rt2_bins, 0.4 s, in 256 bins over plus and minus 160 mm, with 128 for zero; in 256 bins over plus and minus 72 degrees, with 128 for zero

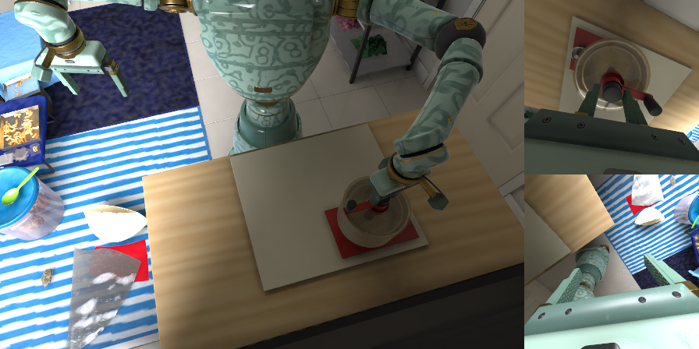R 405 -354 374, 0 0 -100, 0 -100 0, 110. L 573 317 241, 0 -1 -100, 46 -89 1, 41. Base. Camera 888 82 940, -45 -6 -89, -8 100 -3

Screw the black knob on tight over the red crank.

0 128 128 128 128 128 128 0 128 127 128 129 129 218 161 128 128 128
